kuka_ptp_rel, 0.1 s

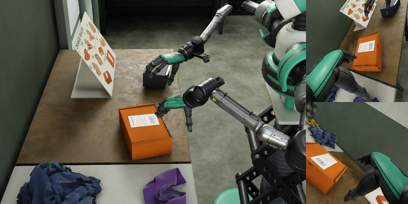R joints 98 65 -117 122 -10 -23 98, 511 -104 174, 47 32 -82, 68 46 57, 96, tips 15 -12 123, 21 106 124, 4 106 126, -13 107 122, -28 105 102. L joints 30 72 -23 123 81 -62 -1, 440 223 204, 6 -6 -100, -76 65 -8, 96, tips 15 12 123, 21 -106 124, 4 -107 125, -12 -107 122, -28 -104 102. Torso joints 330. Base. Camera 459 1320 1011, 5 -83 -56, -100 -6 1

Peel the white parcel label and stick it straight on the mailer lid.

END
